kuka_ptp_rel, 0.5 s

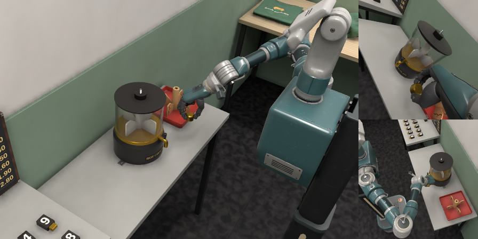R joints 85 67 -103 131 -130 50 -132, 441 -133 168, -1 0 -100, 87 50 0, 23, tips 15 26 124, 24 64 125, 5 65 125, -10 43 56, -22 42 50. Torso joints 712. Base. Camera -39 868 1054, 36 -68 -64, -84 -53 10

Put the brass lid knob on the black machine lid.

PTP_REL {A1 12.58, A2 -6.62, A3 8.26, A4 -5.14, A5 21.14, A6 10.10, A7 -6.06}
GRIP(8.5)
